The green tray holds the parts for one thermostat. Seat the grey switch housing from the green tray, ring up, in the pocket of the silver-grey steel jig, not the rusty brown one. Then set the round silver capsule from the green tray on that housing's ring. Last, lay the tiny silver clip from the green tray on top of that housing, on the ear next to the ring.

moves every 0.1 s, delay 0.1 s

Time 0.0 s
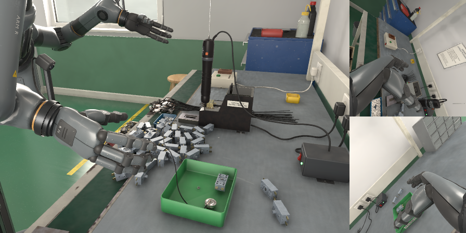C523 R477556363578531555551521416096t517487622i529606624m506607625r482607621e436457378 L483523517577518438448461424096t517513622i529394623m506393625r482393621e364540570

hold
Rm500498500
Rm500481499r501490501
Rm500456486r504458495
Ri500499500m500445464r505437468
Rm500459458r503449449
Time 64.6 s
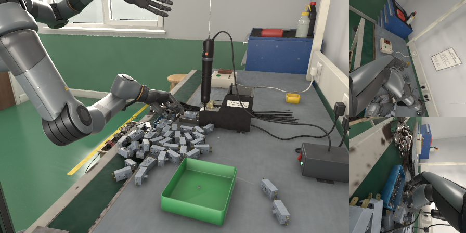C523 R495600484566567465555490583026t518542623i527583625m506586625r487540567e433565393 L483498517577518438448461424096t517513622i529394623m506393625r482393621e364515570

Rm500498501
Rm500498500
hold
Rm500499499
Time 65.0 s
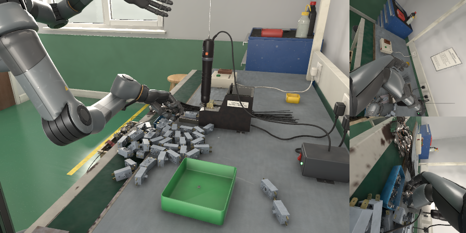C523 R495600484566567465554490583026t518542623i527583625m506585625r487540567e434565393 L483498517577518438448461424096t517513622i529394623m506393625r482393621e364515570

Rm500499499
Rm500500499
Rm500500499
Ri500501499
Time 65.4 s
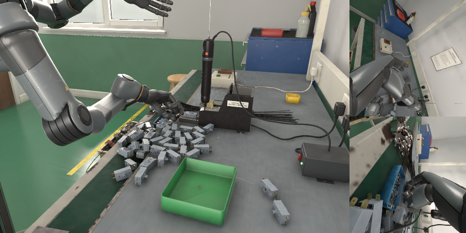C523 R496600484566567465554490583026t518542623i527583625m506585624r487540567e434565393 L483498517577518438448461424096t517513622i529394623m506393625r482393621e364515570

Ri500502499m500500501
Rm500499502
Ri500501500m500497502
Ri500499501
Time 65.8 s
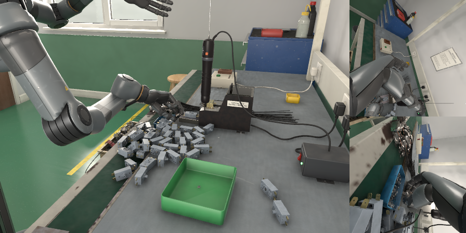C523 R495600484565567465555490583027t518542623i527585624m506585624r487540567e434565394 L483498517577518438448461424096t517513622i529394623m506393625r482393621e364515570

Rm500498501
Ri500499500
Rm500499500
Rm500500499
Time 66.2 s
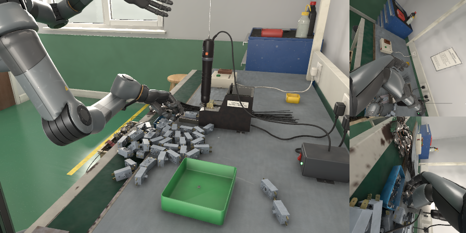C523 R495600484566567465554490583026t518542623i527584625m506585625r487540567e434565394 L483498517577518438448461424096t517513622i529394623m506393625r482393621e364515570

Rm500502498
R500500499
R499498500m500502499
Rm500501500
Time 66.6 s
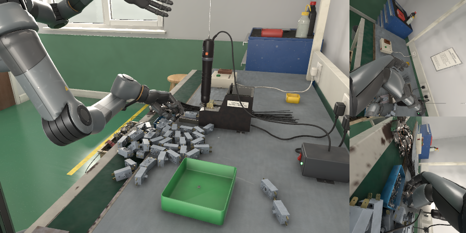C523 R495600484565567465555490583027t518542623i527584625m506586623r487540567e433565393 L483498517577518438448461424096t517513622i529394623m506393625r482393621e364515570

Rm500500501
hold
Rm500499501
Rt500502499i499495500m500494500
Rm500494500
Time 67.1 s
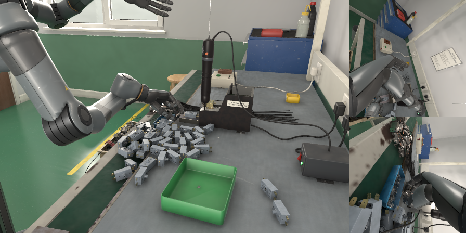C523 R495600484565567465555491583026t518542623i527584625m506586624r487540567e433565394 L483498517577518438448461424096t517513622i529394623m506393625r482393621e364515570

Rm500494500
Rt501502499i500497500m500494500
Rt501504498i500497500
Rt501505498i500496500m500495500
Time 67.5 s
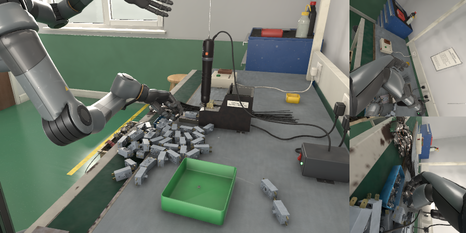C523 R495600484565567465555491583020t518543622i526579625m506580625r487540567e433565394 L483498517577518438448461424096t517513622i529394623m506393625r482393621e364515570

Rt501507497m500495500
Rt501509497m500494500
Rt501510496m500493500
Rt501511496i500498500m500492499
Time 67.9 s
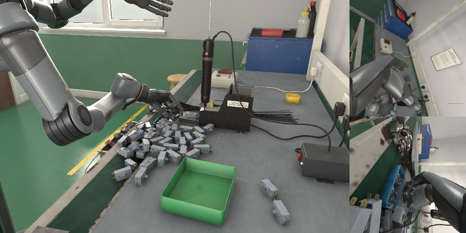C523 R495600484565567465555491583019t518544622i526578625m506579626r487540567e433565394 L483498517577518438448461424096t517513622i529394623m506393625r482393621e364515570

hold
hold
hold
Rt499500500i500500499m500496498
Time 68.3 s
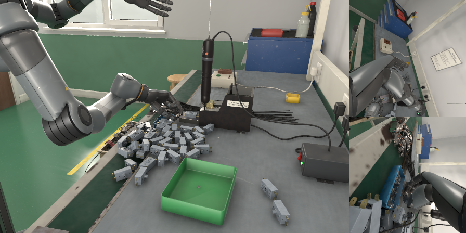C523 R495600484565567465555491583018t518544622i526578625m506579626r487540567e433565394 L483498517577518438448461424096t517513622i529394623m506393625r482393621e364515570

Rt499501499m500495498
Rt499504498m500493498
Rt500507497m500492498
Rt500510497i500500501m500492498
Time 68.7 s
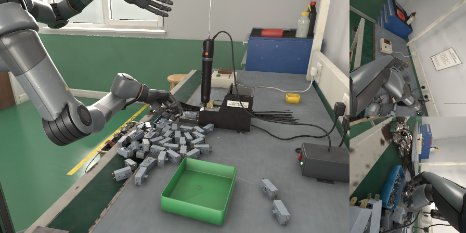C523 R495600484565567465555491583020t518542622i526578624m506578625r487540567e433565394 L483498517577518438448461424096t517513622i529394623m506393625r482393621e364515570

Rt501512496
hold
hold
hold
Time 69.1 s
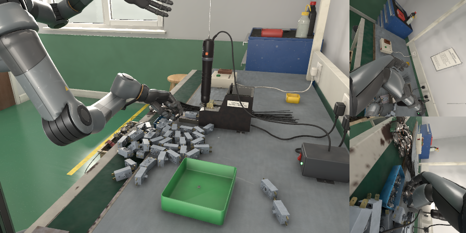C523 R495600484565567465555491583019t518544622i526579625m506579625r487540567e433565394 L483498517577518438448461424096t517513622i529394623m506393625r482393621e364515570

hold
hold
hold
hold
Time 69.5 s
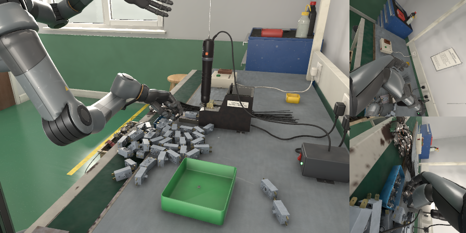C523 R495600484565567465555491583019t518544622i526579625m506579625r487540567e433565394 L483498517577518438448461424096t517513622i529394623m506393625r482393621e364515570

hold
hold
hold
R499496500
R498493501
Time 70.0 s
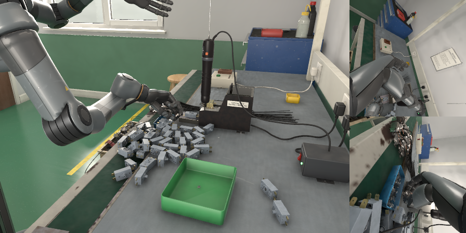C523 R495599484565567465555491583019t518544622i526579625m506579625r487540567e433565394 L483498517577518438448461424096t517513622i529394623m506393625r482393621e364515570

R499491501501500501500
R500489501503500503500
R502487500505499506500
R505488500508497510500
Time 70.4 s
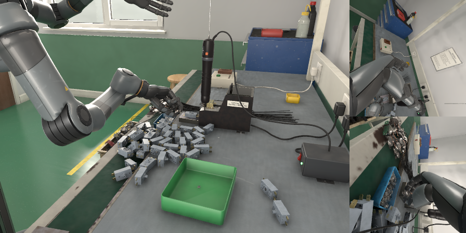C523 R495595485562571468555490583019t518544622i526579625m506579625r487540567e434565393 L483498517577518438448461424096t517513622i529394623m506393625r482393621e364515570

R507488500509497512500
R508490499510497513500
R509492499510497513500
R510494498510497513500
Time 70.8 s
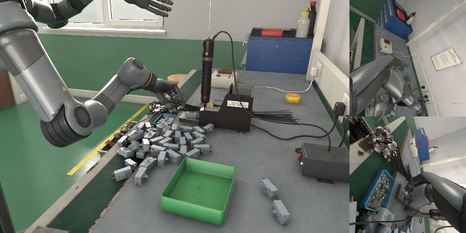C523 R498591485549586482553488584019t518544622i526579625m506579625r487540567e435564389 L483498517577518438448461424096t517513622i529394623m506393625r482393621e364515570

R511495498510497512500
R511496498510498512500
R511496498509498513500
R512496499509497513500
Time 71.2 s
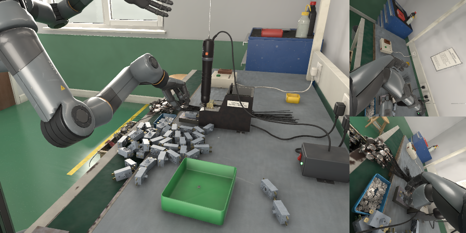C523 R502590485532595497552485584019t518544622i526579625m506579625r487540567e437562386 L483498517577518438448461424096t517513622i529394623m506393625r482393621e364515570

R513499499510497512500
R515502498510497512500
R513502499508498510500
R509501500506499507500
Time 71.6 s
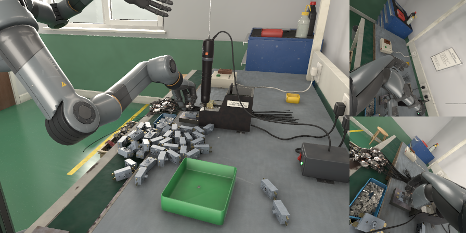C523 R507590485516598511551482584019t518544622i526579625m506579625r487540567e441559384 L483498517577518438448461424096t517513622i529394623m506393625r482393621e364515570

R504502500503499504500
hold
hold
R500500499
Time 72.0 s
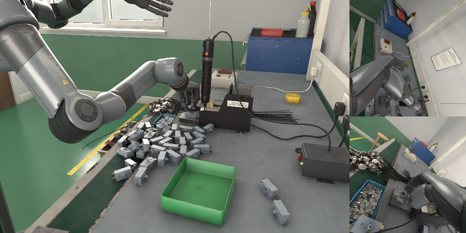C523 R508591485512598514550482584019t518544622i526579625m506579625r487540567e442558384 L483498517577518438448461424096t517513622i529394623m506393625r482393621e364515570

hold
hold
hold
hold
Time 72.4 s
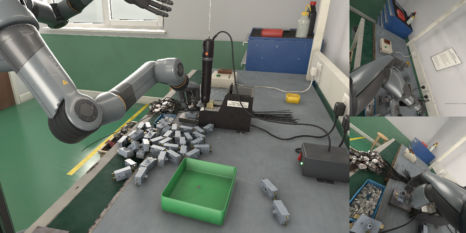C523 R508591485512598514550482584019t518544622i526579625m506579625r487540567e442558384 L483498517577518438448461424096t517513622i529394623m506393625r482393621e364515570

hold
hold
hold
hold
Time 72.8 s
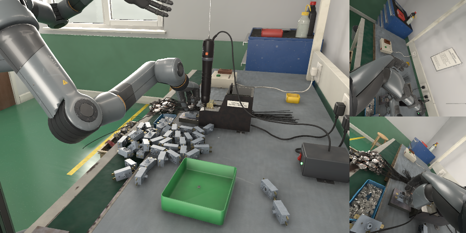C523 R508591485512598514550482584019t518544622i526579625m506579625r487540567e442558384 L483498517577518438448461424096t517513622i529394623m506393625r482393621e364515570

hold
hold
hold
hold
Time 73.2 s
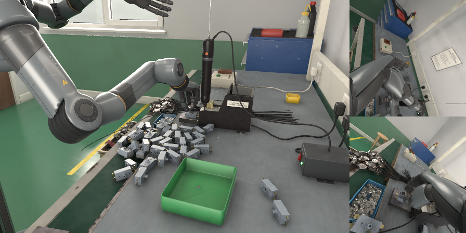C523 R508591485512598514550482584019t518544622i526579625m506579625r487540567e442558384 L483498517577518438448461424096t517513622i529394623m506393625r482393621e364515570

hold
hold
hold
hold
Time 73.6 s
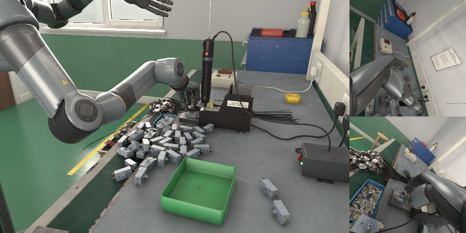C523 R508591485512598514550482584019t518544622i526579625m506579625r487540567e442558384 L483498517577518438448461424096t517513622i529394623m506393625r482393621e364515570

hold
hold
hold
hold
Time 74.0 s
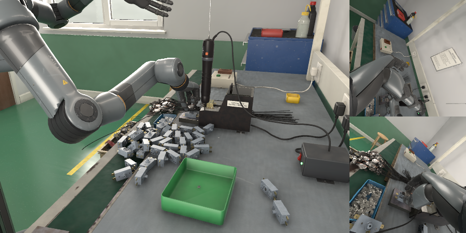C523 R508591485512598514550482584019t518544622i526579625m506579625r487540567e442558384 L483498517577518438448461424096t517513622i529394623m506393625r482393621e364515570

R500502500500502500500
R500505500501504501500
R500507499501504501500
R500507499501504501500
R501506500
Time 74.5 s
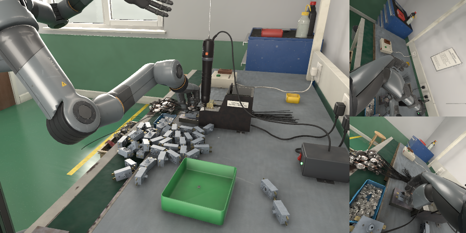C523 R508593485512598514554482582019t518544622i526579625m506579625r487540567e440559384 L483498517577518438448461424096t517513622i529394623m506393625r482393621e364515570

R501505501
R501503501
R502502501
hold
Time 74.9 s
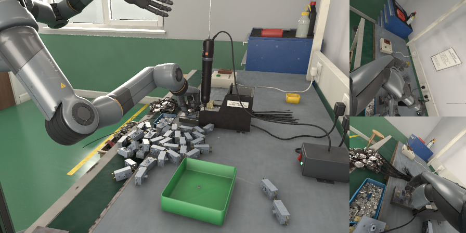C523 R509595485511598514556482581019t518544622i526579625m506579625r487540567e440560385 L483498517577518438448461424096t517513622i529394623m506393625r482393621e364515570

hold
hold
hold
hold
